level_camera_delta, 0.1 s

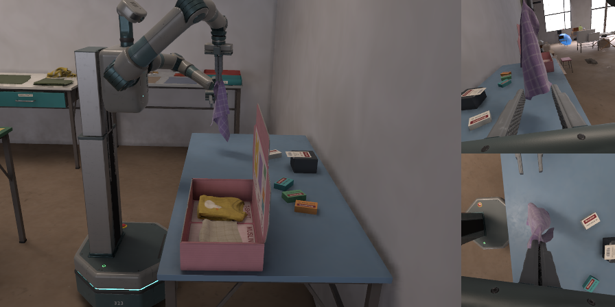R -48 344 2002, 2 100 8, 98 0 -19, 2. L -60 524 2207, 7 16 -99, -100 0 -7, 51. Base. Camera 752, 1 34 94, 100 -3 0

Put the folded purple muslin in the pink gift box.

R501500500500524500498 L493505499498494500500 B500500500
